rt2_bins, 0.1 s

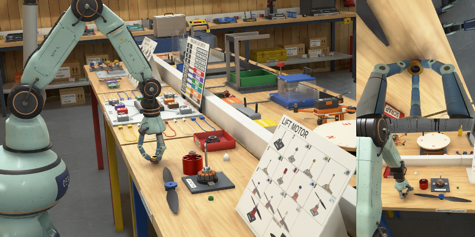R 389 78 30, 0 0 -100, -67 75 0, 29, tips 0 -22 146, 19 11 146, -20 12 146. Base. Camera 602 -1868 662, -6 97 -25, 100 5 -6

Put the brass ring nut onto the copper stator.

0 128 128 137 128 128 128 230 128 128 128 128 128 128 128 128 128 128 128 128
